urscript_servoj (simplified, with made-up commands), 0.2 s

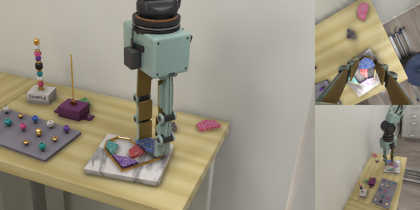R joints -42 48 100 0 33 79, 623 537 51, 0 0 -100, -59 -81 1, 60. Torso joints 154. Camera -129 234 560, 82 32 -47, 38 -92 3
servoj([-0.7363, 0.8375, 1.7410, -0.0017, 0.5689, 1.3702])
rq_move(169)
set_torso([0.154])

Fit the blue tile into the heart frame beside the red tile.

servoj([-0.7364, 0.8420, 1.7424, -0.0020, 0.5619, 1.3705])
rq_move(183)
